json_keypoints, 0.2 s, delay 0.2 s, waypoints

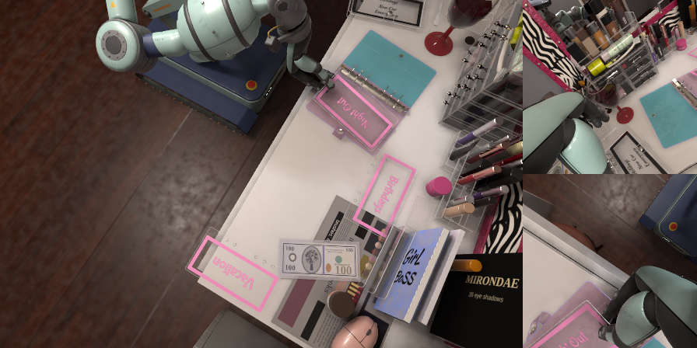R 591 -306 39, 91 1 -41, -41 6 -91, 0, tips 16 38 124, 21 51 125, 4 51 125, -12 49 122. L 566 -33 202, 0 0 -100, -100 0 0, 96, tips 15 12 123, 21 -106 124, 4 -106 125, -13 -107 122. Camera 647 -707 665, -12 23 -96, 87 50 1
{"right": {"points": [481.8, -307.3, 87.8, 595.4, -306.3, 47.7, 587.2, -305.2, 29.5], "thumb": [15.5, 38.2, 124.3], "index": [21.1, 51.4, 125.5], "middle": [4.3, 50.7, 125.0], "ring": [-12.4, 49.3, 121.6]}, "left": {"points": [566.4, -33.2, 322.3, 508.5, -33.2, 202.3, 624.5, -33.1, 202.3], "thumb": [15.1, 12.0, 123.1], "index": [21.1, -105.7, 124.2], "middle": [4.0, -106.2, 125.3], "ring": [-12.5, -106.9, 121.6]}}

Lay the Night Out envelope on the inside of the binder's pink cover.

{"right": {"points": [494.8, -310.1, 108.4, 597.5, -307.1, 45.3, 583.6, -305.0, 27.0], "thumb": [15.5, 34.8, 124.2], "index": [21.0, 55.5, 125.9], "middle": [4.3, 54.9, 125.0], "ring": [-12.4, 53.5, 121.6]}, "left": {"points": [566.1, -33.7, 322.4, 508.2, -33.8, 202.3, 624.2, -33.6, 202.4]}}
